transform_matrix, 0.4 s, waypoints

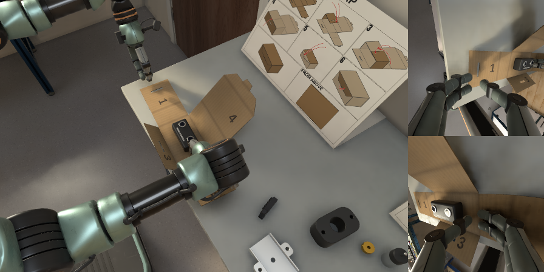R 477 -78 820, 0 51 -86, 0 -86 -51, 9, tips 0 -15 146, 12 11 145, -12 11 145. L 468 222 844, 0 -52 -86, -1 -86 52, 13, tips 0 15 145, 12 -14 146, -12 -15 147. Base. Camera 341 -396 1500, 23 47 -85, 89 -46 -1
right matrix: 1.000 -0.005 0.004 0.477 -0.006 -0.859 0.512 -0.078 0.001 -0.512 -0.859 0.820; gripper: 0.009; thumb: 0.000 -0.015 0.146; index: 0.012 0.011 0.145; middle: -0.012 0.011 0.145
left matrix: 1.000 -0.006 0.000 0.468 -0.005 -0.857 -0.516 0.222 0.004 0.516 -0.857 0.844; gripper: 0.013; thumb: 0.000 0.015 0.145; index: 0.012 -0.014 0.146; middle: -0.012 -0.015 0.147
base: 0.000 0.000 0.000

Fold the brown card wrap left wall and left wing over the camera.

right matrix: 1.000 -0.007 -0.001 0.476 -0.006 -0.857 0.515 -0.077 -0.005 -0.515 -0.857 0.816; gripper: 0.018; index: 0.012 0.021 0.149; middle: -0.012 0.021 0.149
left matrix: 1.000 -0.009 -0.012 0.471 -0.014 -0.859 -0.513 0.216 -0.005 0.513 -0.859 0.821; index: 0.012 -0.014 0.147
